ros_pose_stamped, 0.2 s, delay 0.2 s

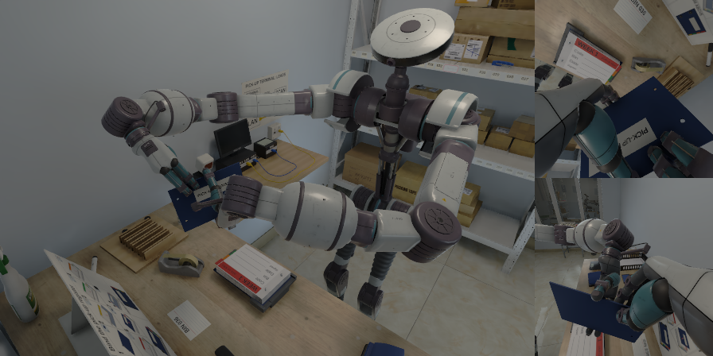R 750 -244 417, -42 28 -86, 40 91 10, 2, tips 21 47 153, 34 69 155, 9 70 154. L 686 -220 359, -35 -93 -6, 13 -11 99, 119, tips 22 26 144, 30 -142 147, 6 -140 149. Base. Camera 1176 430 916, -63 -57 -52, -67 74 1
right_pose: {position: {x: 0.7500, y: -0.2435, z: 0.4171}, orientation: {x: -0.184, y: -0.947, z: -0.100, w: 0.242}}
right_gripper: {position: 0.0021}
right_thumb: {thumb_x: 0.0207, thumb_y: 0.0468, thumb_z: 0.1530}
right_index: {index_x: 0.0345, index_y: 0.0688, index_z: 0.1548}
right_middle: {middle_x: 0.0091, middle_y: 0.0699, middle_z: 0.1541}
left_pose: {position: {x: 0.6863, y: -0.2197, z: 0.3593}, orientation: {x: 0.723, y: -0.074, z: -0.178, w: 0.663}}
left_gripper: {position: 0.1190}
left_thumb: {thumb_x: 0.0223, thumb_y: 0.0261, thumb_z: 0.1445}
left_index: {index_x: 0.0298, index_y: -0.1422, index_z: 0.1467}
left_middle: {middle_x: 0.0058, middle_y: -0.1402, middle_z: 0.1485}
base: {forward: 0.0000, left: 0.0000, turn_left: 0.000}

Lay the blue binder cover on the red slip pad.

right_pose: {position: {x: 0.7499, y: -0.2434, z: 0.4172}, orientation: {x: -0.184, y: -0.947, z: -0.100, w: 0.242}}
right_gripper: {position: 0.0195}
right_thumb: {thumb_x: 0.0217, thumb_y: 0.0369, thumb_z: 0.1531}
right_index: {index_x: 0.0335, index_y: 0.0774, index_z: 0.1547}
right_middle: {middle_x: 0.0091, middle_y: 0.0771, middle_z: 0.1541}
left_pose: {position: {x: 0.6862, y: -0.2199, z: 0.3594}, orientation: {x: 0.723, y: -0.073, z: -0.179, w: 0.663}}
left_thumb: {thumb_x: 0.0202, thumb_y: 0.0181, thumb_z: 0.1474}
left_index: {index_x: 0.0291, index_y: -0.1268, index_z: 0.1523}
left_middle: {middle_x: 0.0058, middle_y: -0.1339, middle_z: 0.1499}
base: {forward: 0.0001, left: 0.0000, turn_left: 0.000}
